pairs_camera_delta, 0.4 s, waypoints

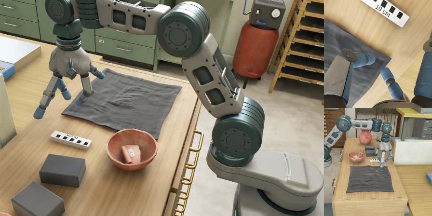R -253 -30 850, -11 80 59, -87 -37 34, 23, tips 0 -21 157, 124 0 138, 0 21 157, -124 0 138. Camera 578, 11 -80 -59

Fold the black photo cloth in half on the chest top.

position x=-13 y=+1 z=+13 rotation rx=-0.1 ry=+3.0 rz=+2.4 grip=+1 thumb thumb_x=+0 thumb_y=+0 thumb_z=+0 index index_x=+0 index_y=+0 index_z=-1 middle middle_x=+0 middle_y=+1 middle_z=+0 ring ring_x=+0 ring_y=+0 ring_z=+0
